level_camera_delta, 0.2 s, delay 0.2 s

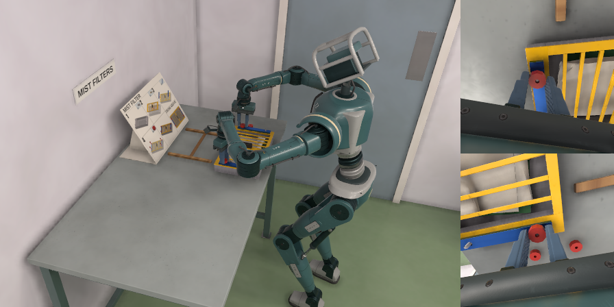R 86 1104 1854, 0 100 1, -97 0 26, 27. L -3 1103 1542, 0 100 -1, 57 1 82, 27. Base. Camera 1171, 1 57 82, 100 -2 0

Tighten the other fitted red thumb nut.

R500500500500591501489 L500500500501591499489
